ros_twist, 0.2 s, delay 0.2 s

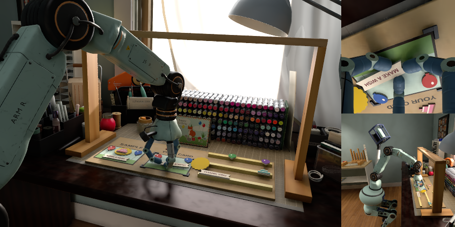R 486 -169 15, 0 0 -100, 77 63 0, 21, tips 0 -19 133, 14 8 130, -17 12 133. Base. Camera -275 -432 408, 91 30 -28, 32 -95 4

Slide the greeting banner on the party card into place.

twist: {linear: {x: -0.025, y: 0.033, z: 0.026}, angular: {x: 0.00, y: 0.00, z: -0.26}}
gripper: {position: 0.006}
thumb: {thumb_x: 0.000, thumb_y: 0.000, thumb_z: 0.000}
index: {index_x: 0.000, index_y: 0.000, index_z: 0.000}
middle: {middle_x: 0.000, middle_y: 0.000, middle_z: 0.000}
cmd_vel: {linear: {x: 0.000, y: 0.000}, angular: {z: 0.00}}
